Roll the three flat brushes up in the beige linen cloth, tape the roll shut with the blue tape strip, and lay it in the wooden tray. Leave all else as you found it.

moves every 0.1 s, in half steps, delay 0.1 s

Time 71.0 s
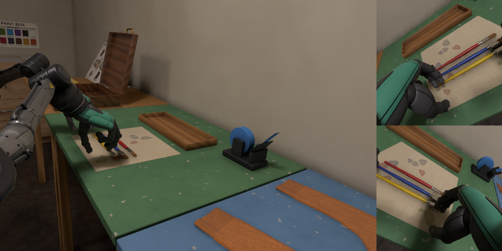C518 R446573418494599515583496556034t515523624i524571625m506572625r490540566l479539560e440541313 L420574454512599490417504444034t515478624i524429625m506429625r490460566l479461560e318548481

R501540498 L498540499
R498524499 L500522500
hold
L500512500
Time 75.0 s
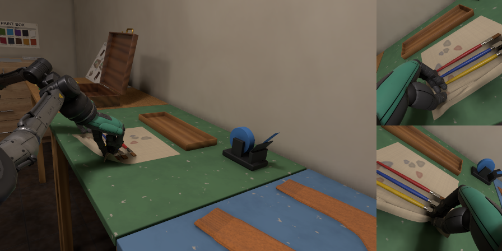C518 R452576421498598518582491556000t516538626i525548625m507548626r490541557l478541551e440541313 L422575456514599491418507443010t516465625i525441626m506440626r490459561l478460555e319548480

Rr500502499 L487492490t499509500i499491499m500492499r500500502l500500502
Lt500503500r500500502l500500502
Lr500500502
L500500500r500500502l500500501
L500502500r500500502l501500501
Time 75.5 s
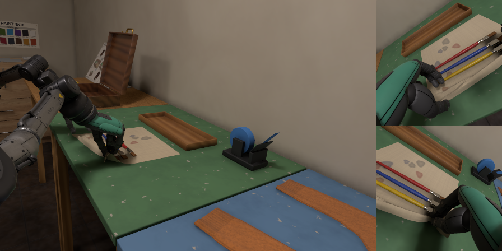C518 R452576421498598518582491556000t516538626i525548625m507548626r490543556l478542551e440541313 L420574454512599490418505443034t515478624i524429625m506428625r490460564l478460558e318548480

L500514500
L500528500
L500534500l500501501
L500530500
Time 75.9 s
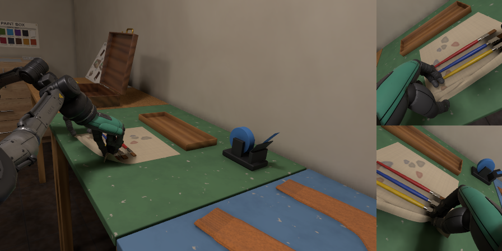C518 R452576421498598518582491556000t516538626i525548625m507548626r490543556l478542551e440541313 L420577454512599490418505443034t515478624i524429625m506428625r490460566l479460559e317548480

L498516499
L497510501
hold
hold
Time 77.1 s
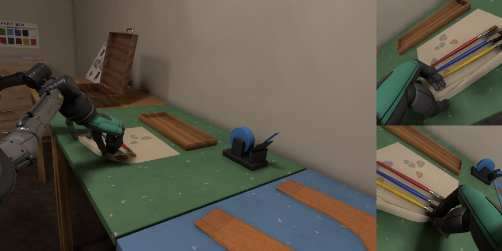C518 R452576421498598518582491556000t516538626i525548625m507548626r490543556l478542551e440541313 L421580455512599490418504443023t515476625i524438625m506438626r490460566l479461560e317549479

L507508508t500492499i500505500m500506500
L506508505t500491499i500505500m500506500
L506508505t500491499i500505500m500506500
L505506504t500494500i500506500m500505500
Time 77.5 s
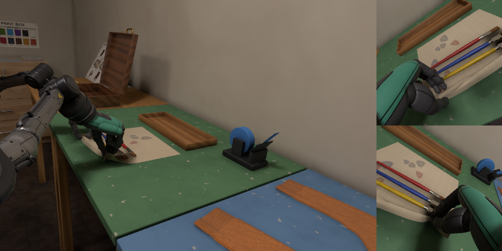C518 R452576421498598518582491556000t516538626i525548625m507548626r490543556l478542551e440541313 L423580456512599490418504443010t515470625i524444626m506445625r490460566l479461560e318549479

L503506504t500495500i500506499m500504500
Lt500495500i500506499m500504501
Lt500494500
Lt500494499
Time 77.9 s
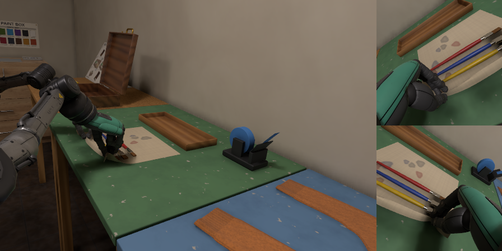C518 R452576421498598518582491556000t516538626i525548625m507548626r490543556l478542551e440541313 L424580456513599490418505443000t515464625i524451625m506451625r490460566l479461560e319549479

L500500500500500500500t500492499m500502500
L503492504502500496500t500490497i498502499m500503498
L506484505503500495500t501480492i497507497m499509495r500500497l500499498
L506480505504500495500t503470487i495512495m498514492l501500497
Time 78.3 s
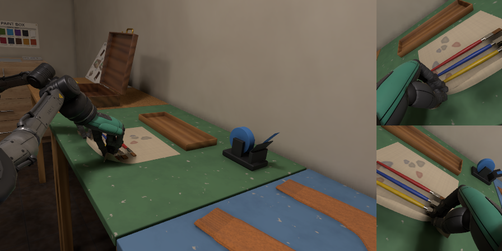C518 R452576421498598518582491556000t516538626i525548625m507548626r490543556l478542551e440542313 L424579457514599491418506443000t515462626i524451625m507451626r490460566l479461560e319549479

L504486502t502475490i496510496m498512494r500500497l501499497
L502496501501500498500t501483494i499507497m498508496r500500497l501499497
L500500500r500500497
Lr500500497l500500498
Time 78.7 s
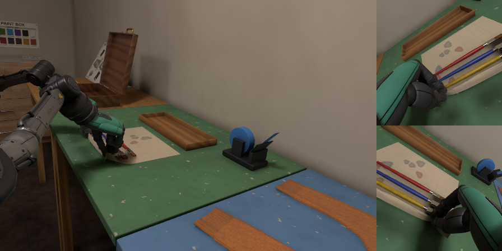C518 R452576421498598518582491556000t516538626i525548625m507548626r490543556l478542551e440541313 L425576457516598493418509444000t514462625i522452625m504454625r490460562l479460556e319549480

Lr500500497l500500498
Lt501482494l500500498
R507496503496500503500 L506496505498500504500r500499497l500499498e512494508
R521484512490500513500 L522486515492500512500l500499498
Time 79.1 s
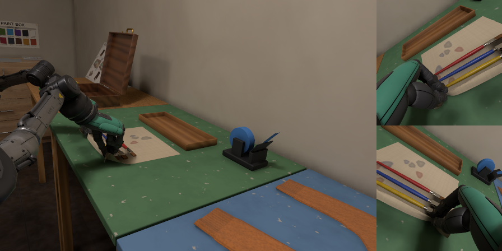C518 R452576421498598518582491556000t516538626i525548625m507548626r490543556l478542551e440541313 L425576457516598493418509444000t516463625i524453625m506453626r491460559l479460553e319549480

R534478522485500522500 L536480526487500518500
R542486528482500525500 L545484532483500523500r499499499l500499499
R545496530482500525500 L545492532481500526500
R544504529482500525500t501519493 L544502529480500528500t501481494m499507496r499498499
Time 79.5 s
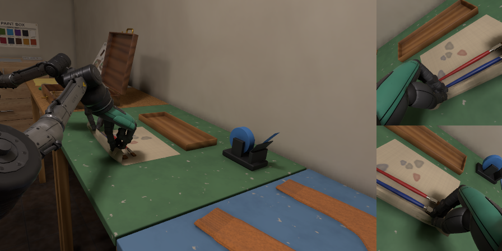C518 R458573425484598508582508556000t516538626i525548625m507548626r490543556l478542551e444540323 L432573462504599484418494443000t516462625i524453625m506453626r490459557l478459551e331548481

R540512528482500525500t501522492i496491497m498490495 L544510529481500526500
R541518526485500522500t501518493i497493497m498491495 L542518528485500522500t501478492i497508497m499508495
R532518522491502515500 L534518522490500517500t502475490i496509496m500510494
R517510510495502506500t501522492i496492497m498490495 L516510512t502473488i496511495
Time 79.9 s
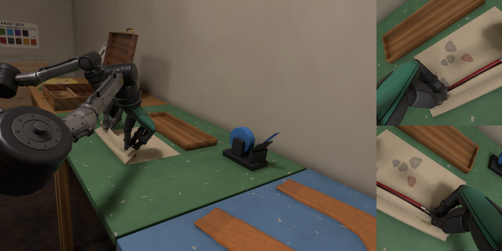C518 R466575431466594495578531554000t516538626i524547625m507548626r490543556l478542551e448539337 L440576468484594471421470446000t515462626i524452625m504454625r490457556l478458551e347545480

Rm499491495
Rt501518494i498494498m500493496 Lt501483494i497508497m502505497
Lt500485495i495507498
Ri498493497
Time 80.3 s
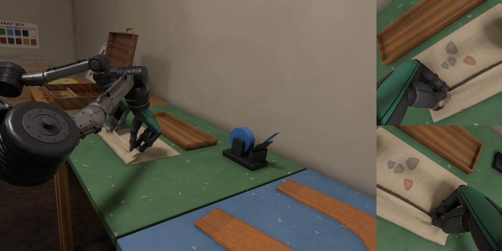C518 R468576432463593494578534553000t515539625i523548625m505548626r490543556l478542551e448538340 L442577469481593469422466447000t517459625i526451625m505455625r490457556l478458551e350544480

R500500500
Rt501516494i497494498 L500500500t499486495i497509497m499505497
R502498501t501508497i500504501m501501498r500499502l500499501 L502498501t499495497i499501499m499497499r500501502l500501501
R503496504t500493499i501514502m502514500r500498506l501498505 L504496502t498509499i500489500m500485500r500502506l501502505
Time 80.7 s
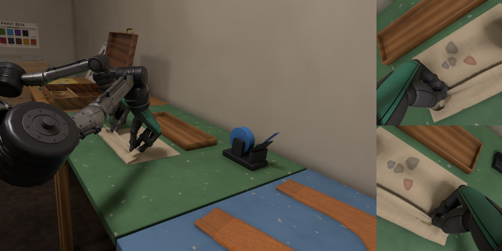C518 R468576432463593494578534553000t515539625i524548625m505548626r490543556l478542551e448538340 L442577469481593469422466447000t517459625i525449626m507454625r490457556l478458551e350544480

R505496504t500483499i501521500m501521499r500499506l501497506 L505496504t498518500i499482500m500481501r500501506
R505496503t499481500i500517500m500519500r500499504l501499506 L506496505t497520501m500478501r500501504l500501503
R505496503t500488500i499512499r500500502 L505494503t499512500i499489499m500487500r500500502l500500502
R506490505t500496500r500500502l500500503 L505488503m500494500r500500502
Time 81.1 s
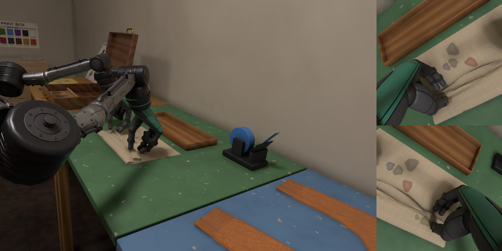C518 R469576433463593494578534553026t515526624i525567626m506567625r490541562l479539557e448538341 L444576470481593469422466447025t515473625i524433626m507434626r490459562l479460556e351544480

R510466507i499502500 L510468507m500499500r500500502l500500502
R518450513504500495500r500500502 L518452513502500496500i500499500r500500502
R543464531513500482500e512482508 L542464528511500481500r500500502
R565486546522498466500 L566488544522500466500l501500501
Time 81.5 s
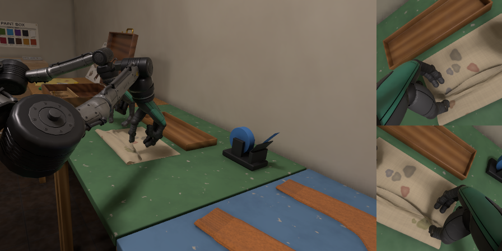C518 R472570435464593495578533553035t515522624i523572626m506571625r490541564l479539560e450536343 L446570472482594470422468446034t515478624i524429625m506428625r490459564l478460558e354542480

R577504552528498458500r500499501 L576504554528500458500r500501501
R572510549528500460500 L574510550528500460500
R541508530518500475500 L544508529518500475500l500501501
R513502510
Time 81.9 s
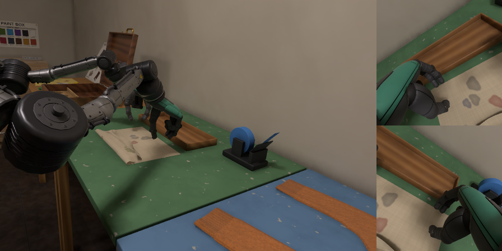C518 R488569446490599512582501557034t515522624i523572626m506571625r490540566l479539560e450536344 L462570483508599487417499444035t515478624i524428625m506428625r490460566l479460559e355542480

hold
hold
R497526496 L495524497e488504501
R494550495 L490548493e481512498
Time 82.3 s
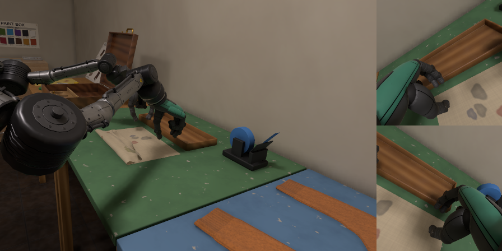C518 R490569447494599515582496557034t515522624i523572626m506571625r490540566l479539560e450536344 L464570484512599490418504444035t515478624i524429625m506428625r490460566l478461560e355542480

R494552495 L491554496
R496540498 L495542497
R498522499 L499524497
R498512499
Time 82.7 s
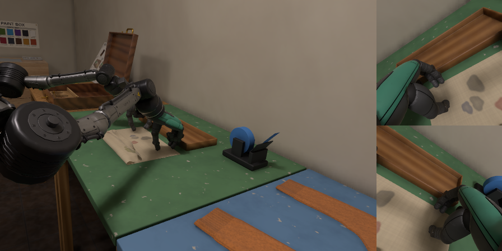C518 R489579447494599515582496556035t515522624i523572626m506571625r490540566l479539560e447539343 L463580483512599490418504444035t515478624i524429625m506429625r490460566l478461560e352545479

L500508500500500500500
hold
Rt500501501i500496500m500497500 Lt501499501i500502500m500503500
R498510499t500504501i500494500m500495500 L498506499t500497501i500504500m500505500
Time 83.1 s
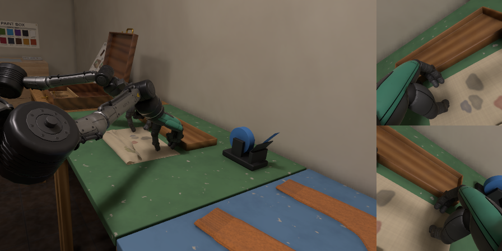C518 R489579446494599515582496556034t515523624i523572626m506571625r490540566l479539560e447539343 L462580483512599490418505444034t515477624i524429625m506429625r490460566l478461560e351545478

R495508496i500494500 L497506496i500504500m500505500
R495508496t501505500i500494500m500495500 L497506496t500496500i500504500m500505500
R495508496t501506500i500494500m500495500 L497508496t500495500i500504500m500505500
R495508496i500494500m500495500 L495508497i500504500m500505500
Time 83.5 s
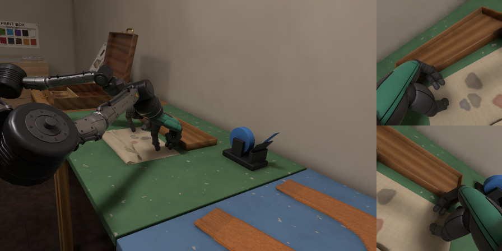C518 R488579446494599515582496556022t515527625i523564626m506565625r490540566l479539560e447540342 L462580482512599490418504444024t514473624i524434625m506435625r490460566l478461560e351545479

R495508497t500505500i500493500m500495500 L495506497t501495500i500504500m500505500
R495508497t500505500i500493500m500495500 L495506497t501496500i500504500m500505500
R495508497t500506500i500493500m500495500 L495506497t501496500i500504500m500505500
R495508496t500506500i500493499m500495500 L495506497t500496500i500504500m500505500
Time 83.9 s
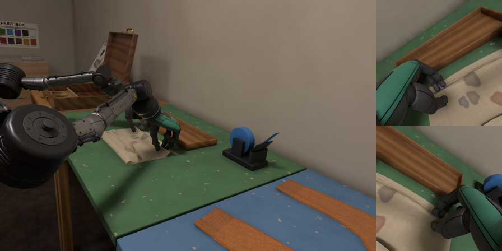C518 R487579445494599515582496556009t515533625i524555626m506559625r490540566l479539560e447540341 L461580482512599490418505444013t515468624i524439625m507441625r490460566l478461560e350546479

R495508496t500506500i500493499m500495500 L495506496t500496500i500504500m500505500
R494508495t500506499i500494498m500495500 L494506495t500496500i500505500m500505500
R494508495t500506500m500495500 L493506497t500496500i500505500m500505500
Rt500507499m500496500 Lt500496500i500505500m500505500
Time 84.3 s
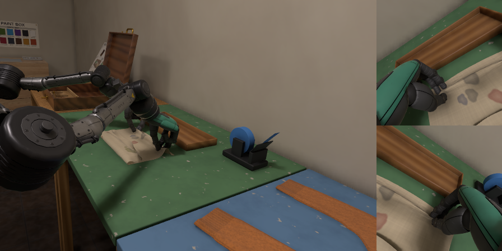C518 R486579444495599516582495556000t515539625i524549625m506552625r490540566l479539560e447540340 L460580481513599490418505444003t515463624i524444625m507447625r490460566l478461560e349546479

Rm500496500 L496508498t500495500i500505500m500505500
Rt500502499i499497499m500495500 Lt500494500i500506499m500505500
R496508498t501509497i498497499m500497498l500500499 L496506498t500493500i499507499
R493502497t502520492i497492497m499492495r500500498l500500498 L494500495t501490497m499504498
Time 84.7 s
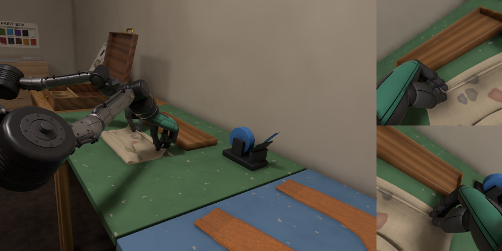C518 R486579444495599516582495556000t515539626i525549625m506551626r490540566l479539560e447540340 L459580481513599490418505444000t515462626i525448626m507450626r490460566l478461560e348546479

R492492494t504531487i495488495m499488493r500500497l501500497 L492494494t502478491i497510496m498510494r500499498l501499498
R492484494t504531485i495487494m499487492 L492486494t503469485i495513494m497516491r500500497
R494480495r500500497l501501497 L492480494t503467485i495514494m498516491r500500497l501500497
R495486496t504522491i500488495m503492496r500500497 L495486497t503475490i498511496m498512494r500500497l501500498
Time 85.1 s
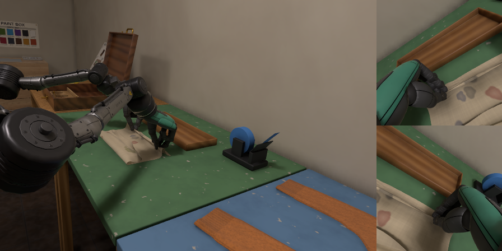C518 R484577443494599515582496556000t513542624i518551626m503550624r490540563l479539557e447540339 L458578479512599490418505444000t514461625i521449626m507451626r490460564l479460558e347546479

Rt504518493i504489496m502493497l500500498 Lt503478492i502511496m499510495r500500497l501500498
Rt504521491i502487495m501491495r500500497l500500498 Lt502475490i500512495m498511494r500500497l500500498
Rt501514495i500491497m500494497l500500498 Lt500481493i498507497m497509495r500500497l500500498
R500500500r500501497l500501498 Lt500481494l500500498
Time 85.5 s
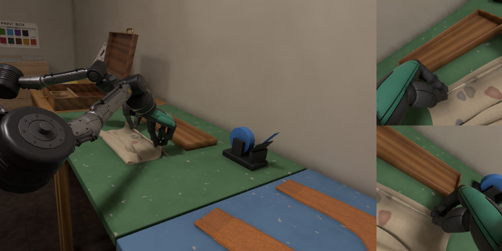C518 R484576443494599515582496556000t516542625i524551626m506551625r491540559l479540554e447540338 L457577479512599490418504443000t516462626i524452625m508451626r490460560l479460555e347546479

Ri497492497l500501498 Lr500499497l500499498
Rt500515495 Ll500499498
R496496498r499501499l500501499 L496498498l500499498
R476482484502500496500 L480484486502500496500r500499499
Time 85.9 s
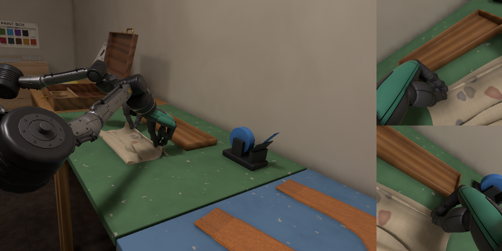C518 R483576443494599515582496556000t516542625i524551626m507551625r491541557l479541552e447540338 L457576479512599490418504443000t516461626i524450625m507450626r490459557l478459552e347546479

R455466468505500494500r499501499l500501499e499498455 L460468472505500494500l500499499
R444460460507500490500t501516494i497491497m499493496r500502499e497496446 L450462465506500492500r500499499
R440466459507500490500t501519492i497490496m499491495e492498446 L448466465506500492500t501479492i497509496m498511494r499499499
R437482460506500492500t502522490i497488495m499490494 L446480464505500494500t501476491i497511496m498512494r499498499
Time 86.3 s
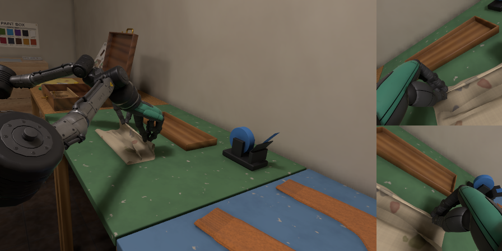C518 R474569436501598519582489556000t516542625i524551626m506551625r490543556l478542551e447540330 L449570474517598493418511443000t516461626i524450625m508450626r490458556l478458551e340547481

R436498457506500492500t502525489i496487494m499489494 L445494461505500494500t502473489i496512495m497513493
R436514457505500494500t502527488i495485494m498488493 L445502461503500495500t502470487i495513494m496515492e447502504
R438528458505500494500t502530486i495484493m497486492 L444506460503502495500t502467486i495514494m497516491
R443540462504498495500t502527488i496485494m497488493 L447518462504502495500t503466485i496515493m499515491
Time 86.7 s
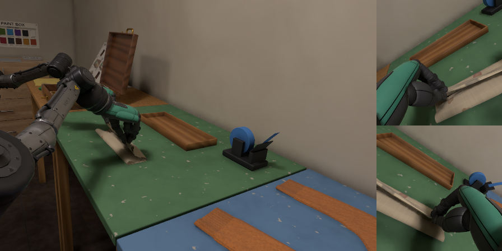C518 R461569427507597524581481555000t517542625i524551626m508551626r490543556l478542551e443541319 L437568466523597497419517444000t515460626i522450626m506452626r489457556l478458551e329548481

R451542468503498495500t502524490i498487495m498489494 L450530465504500495500t503469486i499516493
R472528480t501517494i500491497m498493497 L453538469504500495500t503471488i502516494m499513492
R490510493500500500500 L458540472504500495500t501479493i502512496m499509495
L475526484t500482494i500510497
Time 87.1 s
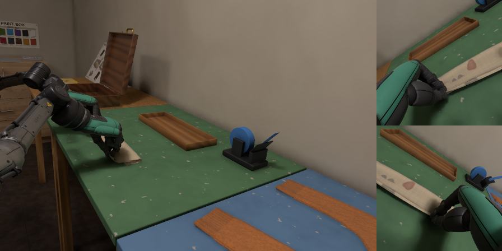C518 R452576421510596525580477555000t516542625i523547625m507551626r490543556l478542551e437543310 L426575458527596500420522445000t517460626i524449626m506452626r489457556l478458551e317549480

L492510494
Lm500508496
hold
hold
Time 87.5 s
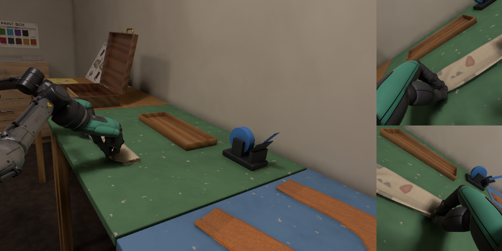C518 R453576422509596525580478555000t515542625i523548625m506550626r490543556l478542551e437543310 L424577457527596500420523445000t517460626i524449626m507452626r489457556l478458551e313549478

R498498499t501514495i499495498m500495497l500500501 L498498499t499485494i498508497m498506496
R498496499t501504498i501506502m501503499r500498504l501498502 L496496498t498496497i500498500m499496498r500502504l501501503
R498494499t500490500i501514501m501513500r500496505l500499504 L496496498t497510499i500487500m499484500r501504505l501503505
R496494498t500486500i500516500m500516500r500498508l500498505 L496494498t497516499i500484500m500480500r500502508l501502507
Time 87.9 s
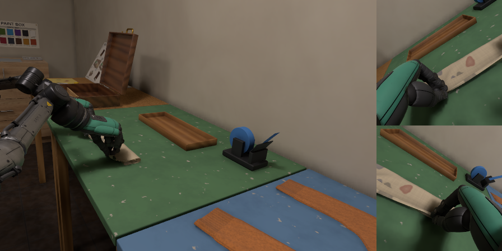C518 R452576421509596525580478555000t516542625i524551626m506553625r490542558l478541552e437543310 L424577457527596500420523445000t518460625i524447626m507450625r490458558l478459553e313549478

R496494498t499483500i500513500m500514500 Lt498516500i500485499m499483500r500501506
R499490497t500491499i500508499m500506500l500500502 L499492497m500492499r500499503l500500503
R509466495r500500502l501500502 L501476498t500503500m500498500r500500502l500500502
R520442490e522472495 L504458500501500498500i500499500
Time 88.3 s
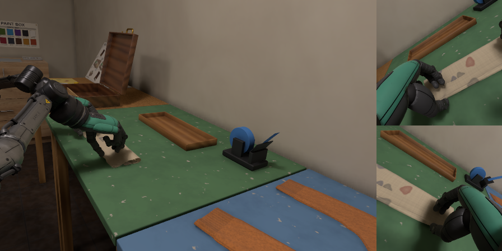C518 R452574421509596525580478555026t515526624i524566625m506568625r490540565l478540557e437542310 L423575456527596500420523445030t515476625i524431625m506430625r490460565l479461559e313549478

R536440470498500499500i500501500r500500501l500500502e524454476 L502452490509500495500
R552448451496502500500l500500502 L499456478515498492500
R557454440496502500500 L498472481511498492500
R553458443496500500500
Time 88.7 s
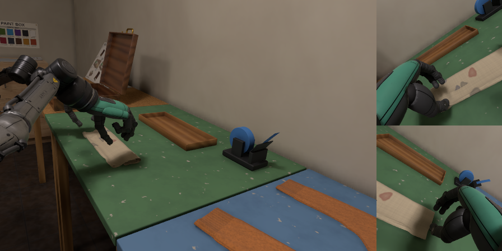C518 R461561413510597523581478555026t515526624i524567625m506567625r490540566l478539559e442534305 L424566454532595507421530446031t515476625i524430625m506431625r490460566l478461560e316550478

R533474467
R511490490
hold
hold
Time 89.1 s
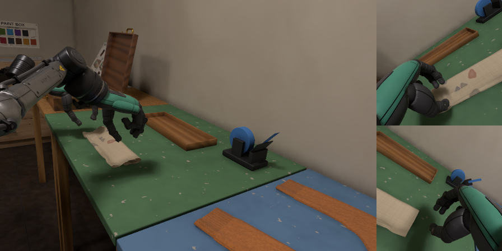C518 R467557407510597522581479556026t515526624i524567625m506567625r490540566l478539560e442524297 L424565454532594507422531446031t515476625i524430625m506431625r490460566l478461560e316550478

hold
Lt515494500i501489501m500495501r500500501
R500500500 Lt539476492i502464497m500474504r500500517l500501506
Lt549456477i502445486m499443496r497473548l497492529
Lt535443462i501444474m498430480r493421546l487457543
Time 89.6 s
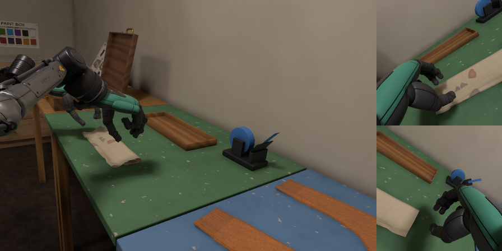C518 R467557407510597522581479555026t515526624i524567625m506567625r490540566l478539560e442524297 L424565454532594507422531446038t544462622i526405625m507413629r490461578l479462564e316550478

Lt502441456i500468481m498452479r493403514l480425523
Lt486461470i500486488r496426483l482431497
Lt487483487i500494493m499490491l495462484
Lt492496499i501494494m500493492r500489490l501489492
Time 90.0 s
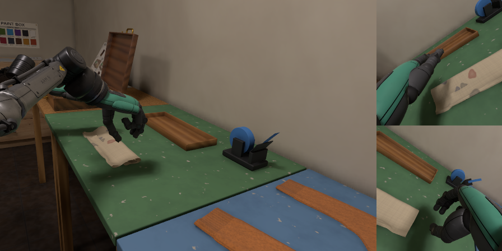C518 R467557407510597522581479555026t515526624i524567625m506567625r490540566l478539560e442524297 L424565454532594507422531446026t560398575i526362602m505353609r483361604l459387594e316550478

R504496500500504500500 L503504495t495498500l502494494
R522480499503514504500 L512522475504498502500t498500501l500495495
R540464499506526507500 L521540455507496503500m500499499e536532466
R549456499507532510500 L526548444508496502500e542534458
